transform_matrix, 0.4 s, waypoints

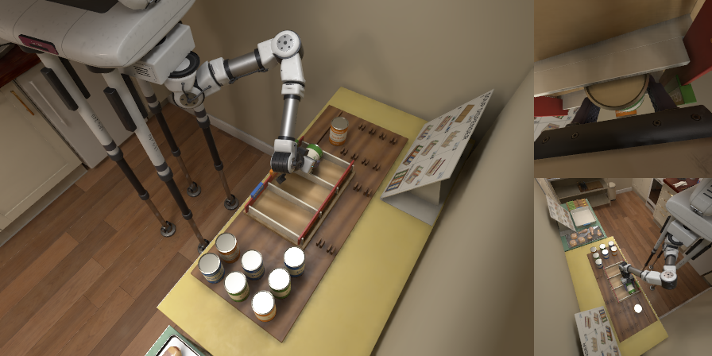R 670 43 72, 14 69 -71, -98 19 0, 65. Base. Camera 905 -682 1093, -28 48 -83, 91 42 -6
matrix: -0.135 -0.981 0.137 0.670 -0.693 0.193 0.695 0.043 -0.708 -0.001 -0.706 0.072; gripper: 0.065
base: 0.000 0.000 0.000

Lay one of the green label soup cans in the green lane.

matrix: -0.135 -0.981 0.137 0.670 -0.693 0.193 0.695 0.043 -0.708 -0.001 -0.706 0.071; gripper: 0.080
